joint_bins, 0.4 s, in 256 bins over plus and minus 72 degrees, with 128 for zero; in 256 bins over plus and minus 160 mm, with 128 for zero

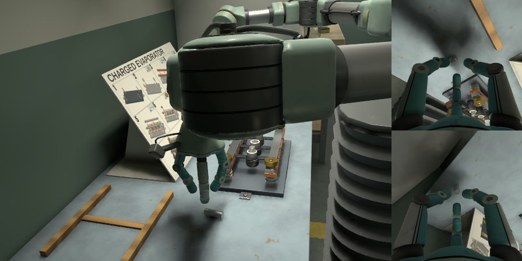R joints 91 56 -93 73 -123 107 60, 547 -451 927, 0 0 -100, -23 97 0, 25, tips 0 -21 147, 18 10 147, -18 10 147. L joints 96 40 -103 111 -118 95 32, 462 181 909, 0 0 -100, 98 -18 0, 32, tips 0 24 146, 21 -12 147, -21 -12 146. Torso joints 350. Base. Camera 272 738 1289, 31 -87 -39, -95 -30 -8

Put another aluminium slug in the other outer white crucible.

127 128 128 128 128 127 129 46 128 128 128 128 128 128 128 128 128 128 128 128 128 128 128 128 58 128 128 128 128 128 128 128 128 128 128 128 128 128
